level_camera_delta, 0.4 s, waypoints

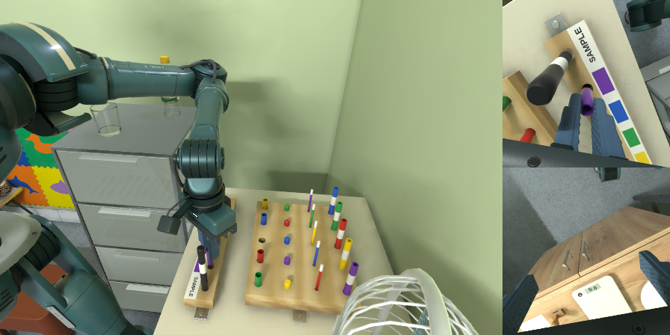R -314 171 -75, 0 100 0, 38 0 92, 110. L -73 442 385, 0 100 -1, -70 1 72, 13. Base. Camera 483, 1 54 84, 100 -2 0

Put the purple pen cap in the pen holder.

R500500500 L500506501500500500487 B500500500
